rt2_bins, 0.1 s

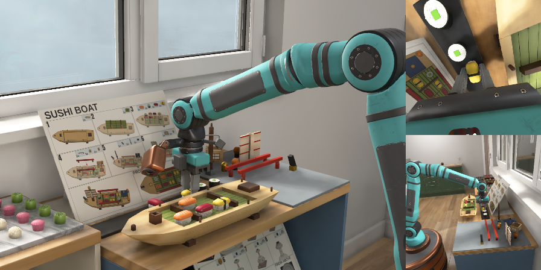R 766 88 24, 0 0 -100, -100 5 0, 28. Camera -448 1062 596, 74 -62 -25, -64 -77 2

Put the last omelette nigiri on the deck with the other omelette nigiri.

0 128 128 128 128 127 128 197
